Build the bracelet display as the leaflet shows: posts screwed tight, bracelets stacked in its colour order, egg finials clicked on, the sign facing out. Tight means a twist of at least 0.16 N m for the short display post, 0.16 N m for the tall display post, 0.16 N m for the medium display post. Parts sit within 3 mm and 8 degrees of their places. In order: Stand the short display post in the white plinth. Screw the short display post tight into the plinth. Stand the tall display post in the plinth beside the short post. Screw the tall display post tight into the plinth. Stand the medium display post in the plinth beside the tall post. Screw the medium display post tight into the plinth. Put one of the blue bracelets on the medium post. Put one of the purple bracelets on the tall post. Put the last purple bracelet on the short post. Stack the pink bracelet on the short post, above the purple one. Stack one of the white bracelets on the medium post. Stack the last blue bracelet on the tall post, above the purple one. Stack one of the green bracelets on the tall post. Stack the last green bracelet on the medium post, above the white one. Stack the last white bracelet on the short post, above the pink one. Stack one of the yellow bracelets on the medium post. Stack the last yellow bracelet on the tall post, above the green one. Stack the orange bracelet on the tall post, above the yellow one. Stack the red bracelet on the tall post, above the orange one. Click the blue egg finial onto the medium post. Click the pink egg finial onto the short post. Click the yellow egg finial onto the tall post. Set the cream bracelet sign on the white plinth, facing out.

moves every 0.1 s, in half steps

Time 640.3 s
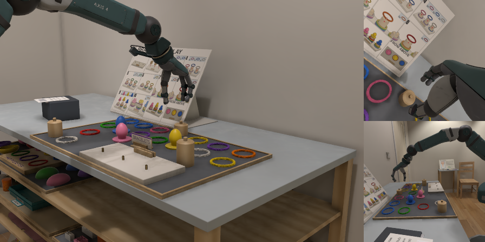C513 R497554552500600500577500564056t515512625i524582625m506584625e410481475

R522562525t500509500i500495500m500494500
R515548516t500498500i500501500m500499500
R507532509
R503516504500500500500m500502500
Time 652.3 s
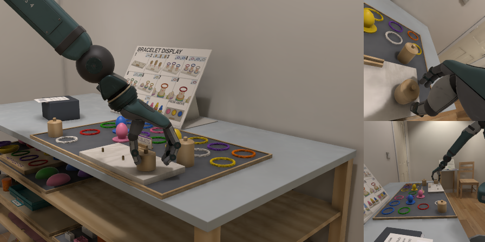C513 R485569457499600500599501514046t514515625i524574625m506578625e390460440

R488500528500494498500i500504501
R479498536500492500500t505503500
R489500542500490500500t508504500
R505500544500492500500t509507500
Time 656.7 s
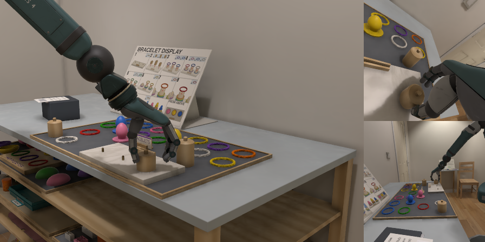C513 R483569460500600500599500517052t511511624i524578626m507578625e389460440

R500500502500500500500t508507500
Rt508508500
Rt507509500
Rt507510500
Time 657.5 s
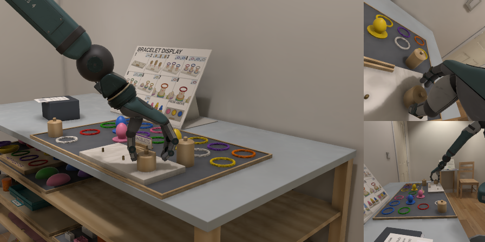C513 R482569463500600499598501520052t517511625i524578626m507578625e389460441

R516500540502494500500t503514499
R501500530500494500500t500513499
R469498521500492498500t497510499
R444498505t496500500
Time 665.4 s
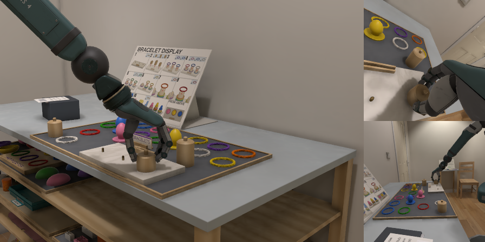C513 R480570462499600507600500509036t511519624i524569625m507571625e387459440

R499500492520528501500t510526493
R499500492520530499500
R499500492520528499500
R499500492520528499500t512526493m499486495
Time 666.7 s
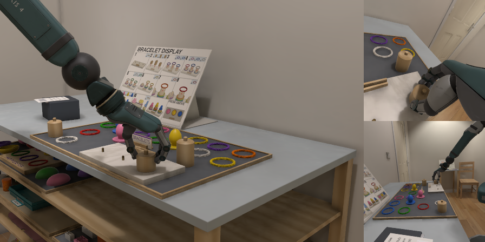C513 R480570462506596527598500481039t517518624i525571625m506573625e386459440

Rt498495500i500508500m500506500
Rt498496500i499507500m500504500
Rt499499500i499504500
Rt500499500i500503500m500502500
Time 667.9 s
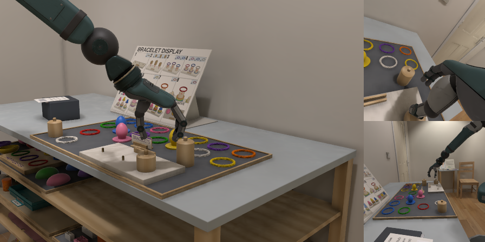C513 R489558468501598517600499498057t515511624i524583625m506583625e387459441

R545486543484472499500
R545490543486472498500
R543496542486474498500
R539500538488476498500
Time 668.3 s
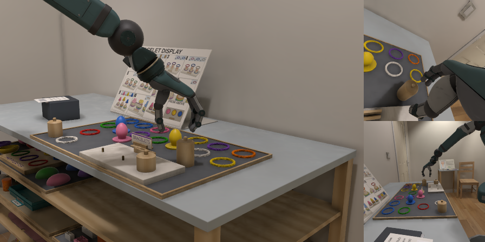C513 R498556477499600505598500519057t515511624i524583625m506583625e396463445

R529508530490482500500
R517516520494488499500
R510514511
hold
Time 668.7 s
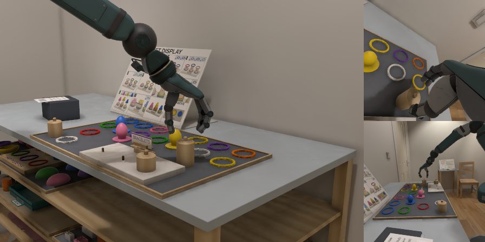C513 R503558481500600500596500529057t515511624i524583625m506583625e401465447

hold
hold
R498522500
R498544500
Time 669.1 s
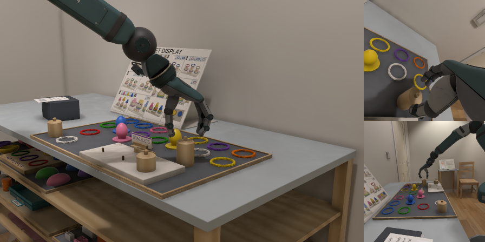C513 R503562481500600500596500528057t515511624i524583625m506583625e402466447

R500546502
R500532500
R498516500
hold
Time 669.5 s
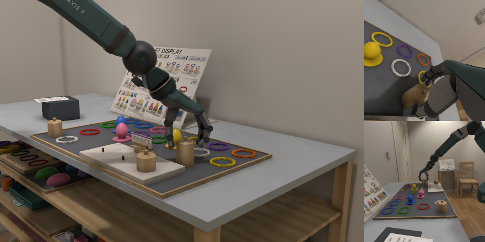C513 R503567482500600500596500528057t515511624i524583625m506583625e405468448

hold
Rt500506500i500495500m500495500
hold
Rt500506500i500495500m500495500
Rt500504500i500495500m500495500
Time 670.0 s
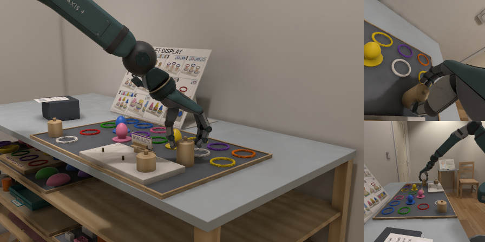C513 R503568482500600500596500528047t515516624i524578625m506578625e405468448

Rt500504500i500495500m500495500
Ri500495500m500495500
Rt500499500i500495500m500495500
Rt500498500i500496500m501500500
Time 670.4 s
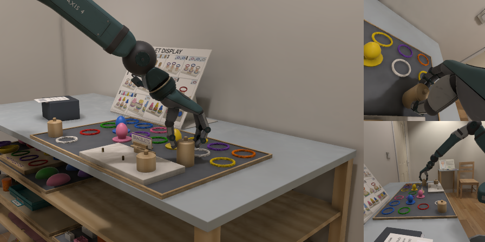C513 R503567482500600500596500528040t515518624i524572625m506573625e405468448

Ri500495500m500501500
Ri500495500
Rt500505500i500499500m500497500
Rt501512498i499498499m500494498
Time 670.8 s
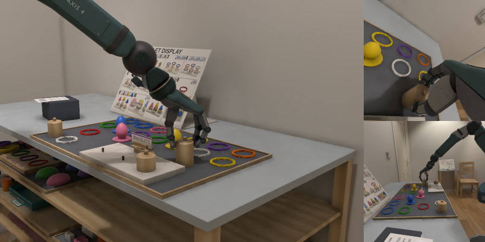C513 R503567482500600500596500528040t515516624i524569626m506573625e405468448

Rt501517498i499496499m500492498
Ri499494498
Ri499492498m500492498
hold
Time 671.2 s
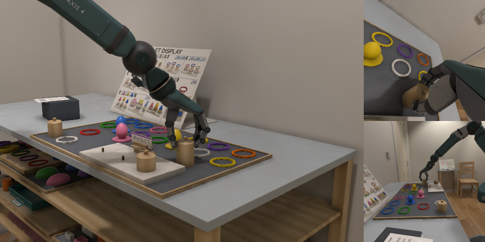C513 R503568482500600500596500528037t515519625i524570625m507572625e405468448

Rt501514497
hold
R500494500
R498484498
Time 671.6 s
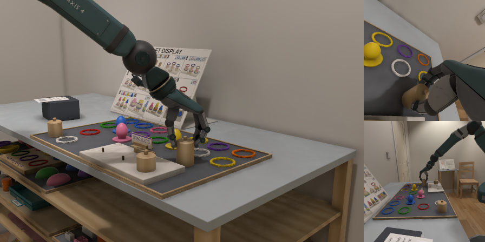C513 R503567482500600500596500528037t515519624i524570625m507571625e405467448

R486466498500498500500
R467450499
R445448499500496500500t501515497
R427458497500496500500t501517497i499492499m499492498
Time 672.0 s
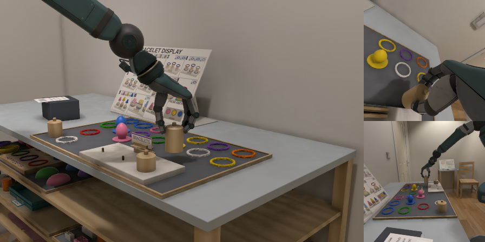C513 R494557481500600500595500530037t515519624i524570625m507571625e396463446

R417470497500496500500t501519496i499491498m499491497
R413480498500494502500t501520496i499490498m499490497
R417494499500494502500m500490497
R429504499500494502500
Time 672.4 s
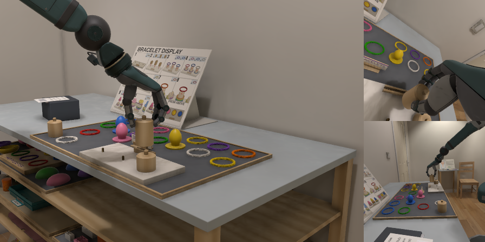C513 R476554480501600500594499534036t515519624i524569625m506571625e379458442

R450514502
R470518503
R488514502t501517497i499492498m500492498
Rt500514497i499493498m500493498
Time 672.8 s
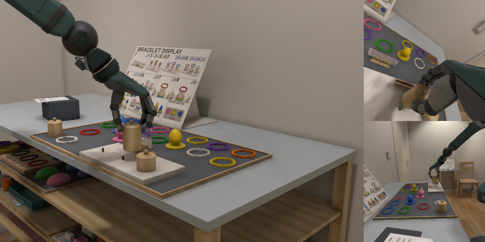C513 R470557480500600500594500535037t515519624i524569625m506571625e375457440

hold
hold
R479504493500498500500i499494499
R462510488
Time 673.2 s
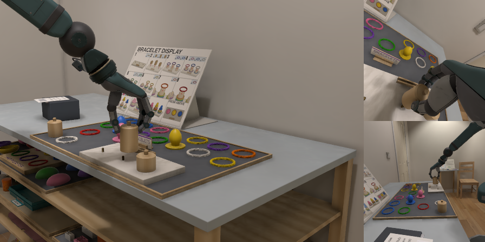C513 R467558479500600500593500536037t515518624i524569625m507571625e374457440

R470510491
R489512498
R500514500t501516497i499492498
R500514500t502518497i499491498m499491498
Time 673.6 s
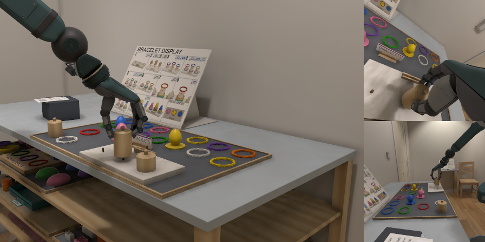C513 R465561479500600500593500536037t515519624i524569625m506571625e372456439

R500514500t502520496i499490498m499490497
R500514500500502500500
R502508498507512503500
R501502496515522504500
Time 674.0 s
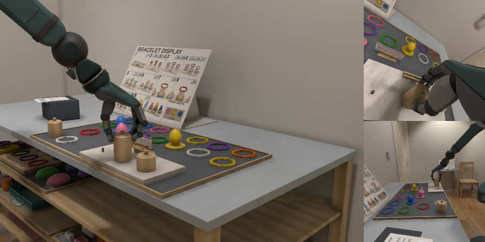C513 R465563479499600504595500530036t515518624i524569625m506571625e374457440

R501500496519528505500
R501500494519528505500
R501500494519528503500
R499500494521528503500
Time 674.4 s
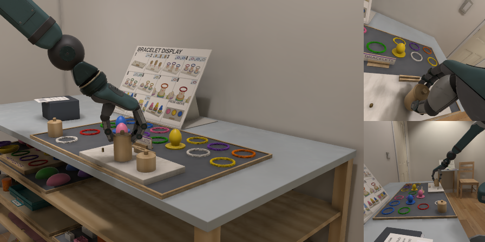C513 R465563478498598519600500510036t515519624i524569626m506571625e373456439

R499500494520528501500
R499502494522526500500
R499500494522526499500
R497500494520524499500
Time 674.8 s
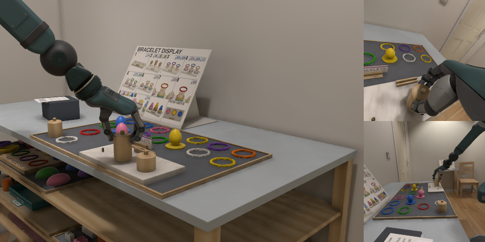C513 R465563478504594534599500490036t515519624i524569626m506570625e372456439

R500500498514514500500
R500500498
hold
R500500500500500500500
Rt501516497i499493498m500494498
Rt500505499i499498499m500498499
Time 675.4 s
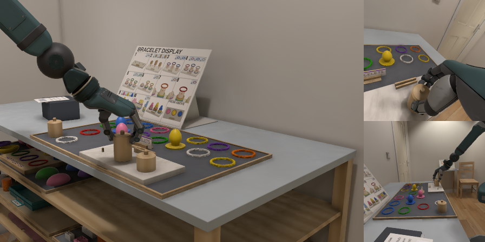C513 R465563478506593537599500485038t515518624i524570626m506571625e371456439

Rt500499500i500501500m500501500
Rt500497500i500503500m500503500
Rt500495500i500505500m500505500
Ri500510500m500507501
Rt500498500i500507500
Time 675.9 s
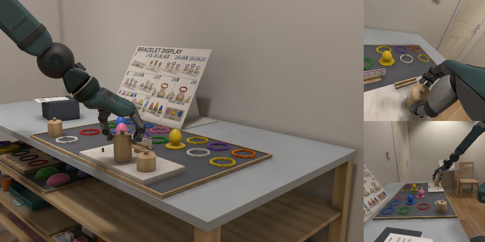C513 R465563478506593537599500485049t515513624i524577626m506577625e371456439

Rt500502500i499503500m501502500
R500500500498498500500
R500500502490490502500
R500498502482480501500
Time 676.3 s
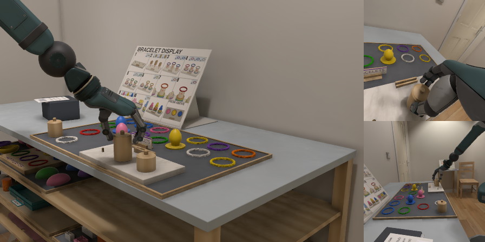C513 R465563478503594533600500491048t515515624i523578626m507578625e371456439

R501498504478476501500
R501498504478474501500
R501498504480472499500
R501498506479472497500
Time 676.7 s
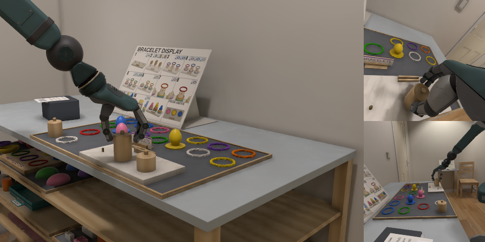C513 R465563478499598518599500511048t515515624i523578626m507578625e373456439

R501498506481472497500
R501498506481474497500
R499500504481472497500
R499500506483474497500
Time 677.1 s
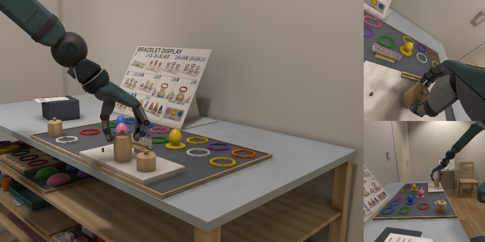C513 R465563478499600503595500531048t515515624i523578626m507578625e374457440

R504500515489482498500
R512500524496490499500
R515500532500492498500
R512498537502494500500t501505500
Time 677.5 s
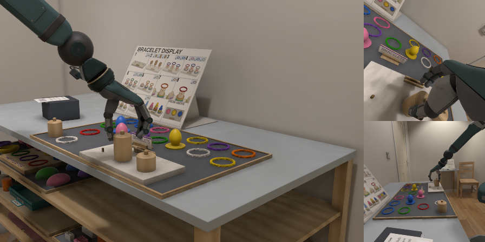C513 R467563483500600499592500539055t515508624i523578626m507578625e376457441

R488498528502494500500t500509500
R459500513500494500500t499510500
R442500489
R447500474500502500500t500501500
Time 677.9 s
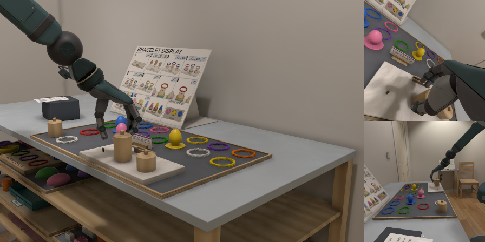C513 R459563484500600500591500542046t515518624i523578626m507578625e372456440

R486500474500506500500t500498500
R520500475500510500500
R532502460500514502500
R524500446500516502500m497493499
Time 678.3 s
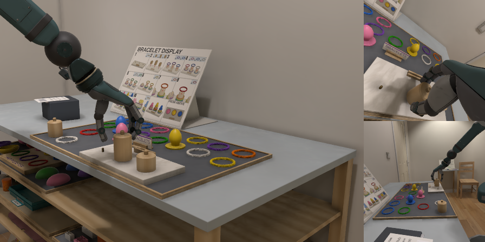C513 R462562478500600500594500535052t515516624i524581626m508584626e370456439

R503500441500514500500m497491499
R492502447498512500500i499495499m498491499
R507502467i499489500m500496500
R533502491498504500500i499486499m501501500
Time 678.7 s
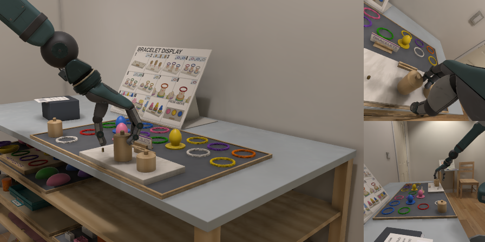C513 R463562470500600500596500529047t515516624i524580626m505575625e369456438

R553500518500500500500i500489499m501503500
R554500534500496500500i500498500
R519500533500492500500i500503501
R484500527500492500500
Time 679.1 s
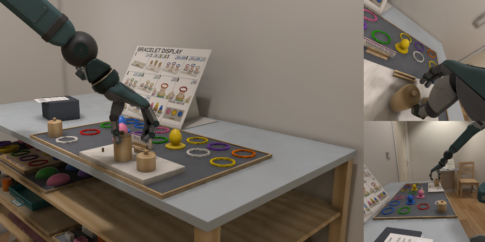C513 R470563476500600500595501532050t509512624i523577626m506578625e378457441

R472498531500492498500t505503500m500501500
R482500539500490500500t508504500
R499500545500490500500t509507500
R507500541502492500500t507510500
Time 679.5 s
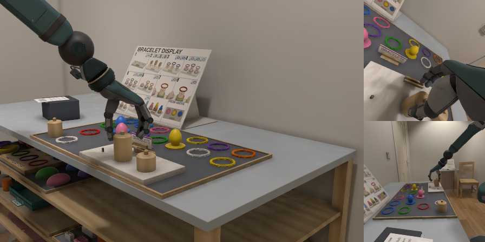C513 R467563484500600499592501539055t517508624i523578626m506578625e377457442

R486500529502494500500t504512500
R457498511502494500500t500511499
R442498489t498503500
R447500474500500500500t496498500
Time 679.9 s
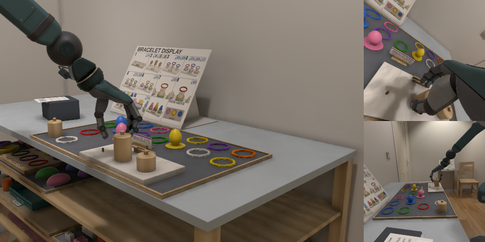C513 R459562484500600500591500542044t518519624i523578626m506578625e372456440

R483500472500506500500t497496500
R520500475500510502500t498497500
R532502460500514502500m498493499
R524502446500514500500m498491499
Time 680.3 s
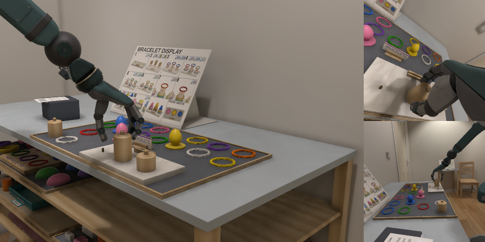C513 R462562478500600501594499535052t515516624i524581626m507584626e370456439

R503500441498514500500m499490499
R492500447498512502500m499491499
R507502467498508502500i499489499
R533502491500504500500i500486499m500501500
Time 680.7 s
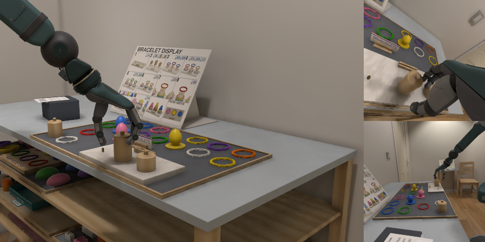C513 R463562470500600500596500529046t515516624i523580625m506574625e369456438

R553502518500498500500i500489499m501504501
R552500534500494500500i500498500
R519500533500494500500i500503500
R484500527500492500500m500501500
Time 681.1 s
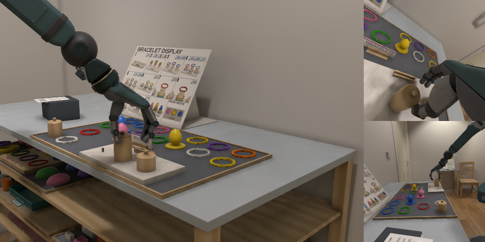C513 R470563476499600500595501532050t509512624i524576625m507578626e378457441

R474498530500490498500
R482498539502490498500t508505501
R499500545502492500500t508507501
R507500541500492500500t508510500
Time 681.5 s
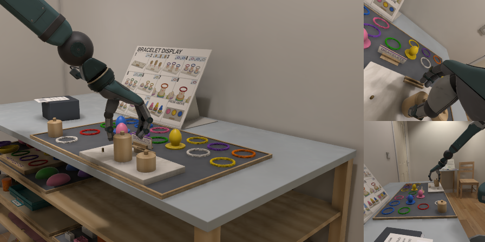C513 R467563484500600500592500539055t517508625i524578625m506578625e377457441

R486500529500492500500t504512500
R457498511502494500500t501512499
R442498489t498503500
R447500474500502500500t496498500
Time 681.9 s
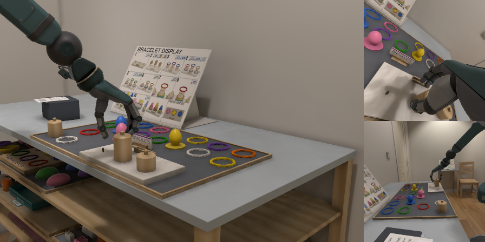C513 R459562484501600500591499542044t518520624i524578625m506578625e372456440

R483500472500506502500t496496500
R520500475500508502500
R534502460500512502500t499498500m498494499
R526502445500516500500m498492499
